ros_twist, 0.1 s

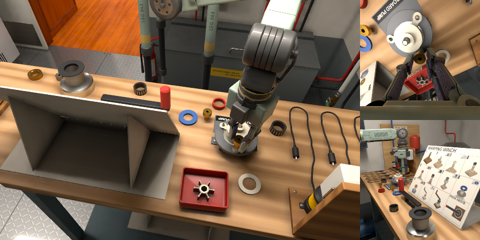R 698 265 93, 0 0 -100, 56 83 0, 28. Base. Camera 1083 185 587, -63 -10 -77, -18 98 2

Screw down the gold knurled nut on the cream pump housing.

twist: {linear: {x: 0.000, y: 0.000, z: 0.000}, angular: {x: 0.00, y: 0.00, z: -0.11}}
gripper: {position: 0.000}
cmd_vel: {linear: {x: 0.000, y: 0.000}, angular: {z: 0.00}}
